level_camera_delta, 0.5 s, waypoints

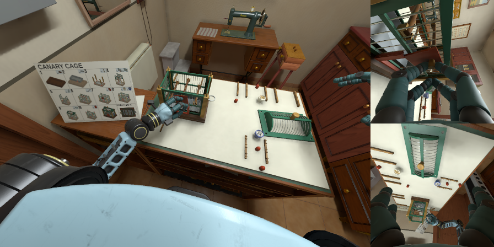R 540 301 280, -44 89 10, -5 9 -99, 112, tips 19 -79 123, 19 79 122, -19 79 123, -19 -79 123. L -12 413 367, 74 13 66, 20 -98 -3, 7, tips 19 11 131, 19 -13 131, -19 -5 130, -19 5 130. Base. Head 14 57. Camera 562, 0 84 54, 100 0 0

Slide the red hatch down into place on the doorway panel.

R500500500t500499499i500501500m500499501r500500500 L499504500503500510493t500488495i500521491m500517491r500484491 B500500500 E499500
